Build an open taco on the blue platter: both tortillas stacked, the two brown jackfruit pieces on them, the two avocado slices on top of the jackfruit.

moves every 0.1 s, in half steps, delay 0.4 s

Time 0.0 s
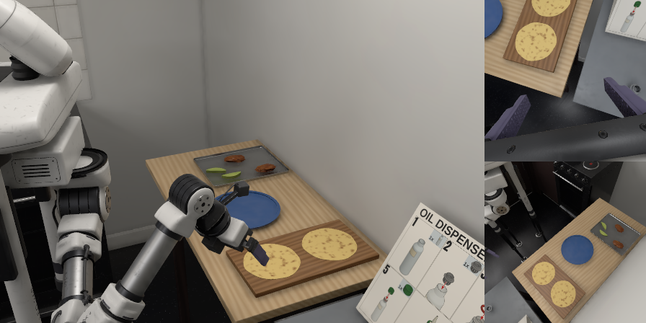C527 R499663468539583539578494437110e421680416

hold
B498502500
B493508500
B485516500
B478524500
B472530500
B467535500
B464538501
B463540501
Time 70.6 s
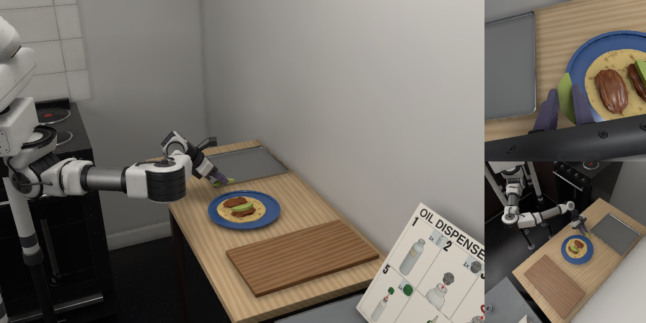C527 R485700618564571529542500409021e453643512

R531504451
R537506440
R535510443
R529514454
R519522472
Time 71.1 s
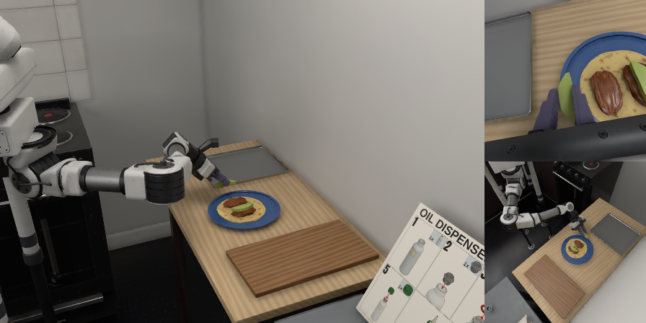C527 R487700615564571529541500409020e452643509

R508528486
R502524497e500508500
R501516498500500500515
hold
hold
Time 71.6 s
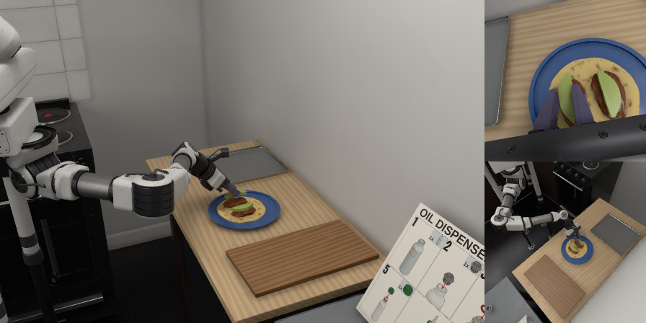C527 R495703602564571529541500409020e448645497

hold
hold
hold
hold
hold
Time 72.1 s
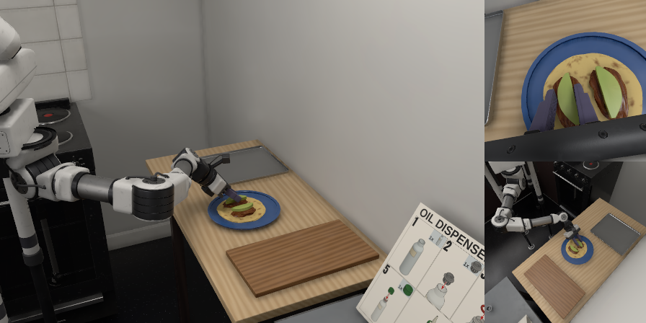C527 R495707602564571529541500409034e448647497

R500480500
R498458499500500500540
R490438490500500500540
R478430476500500500540
R462430457500500500540e469446452
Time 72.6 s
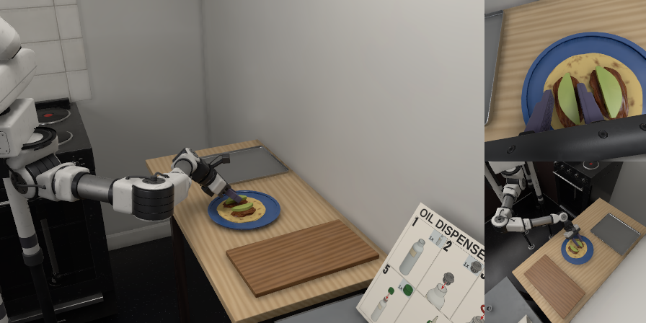C527 R495707602564571529541500409035e448647497

R446438442500500500540
R438444436501500498540
R441450439500500500538
R456460452500500500500
R469474467
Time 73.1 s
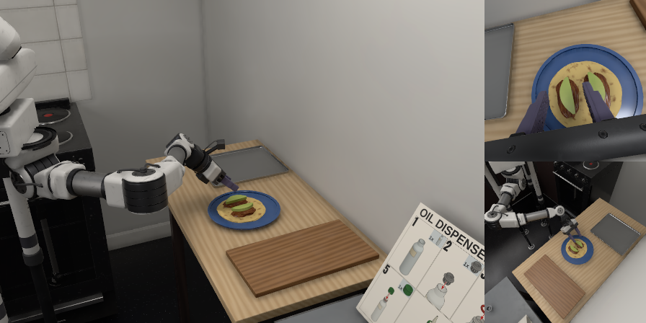C527 R490692597564571529542500409058e444637491

R485488484
hold
R500500500
hold
hold
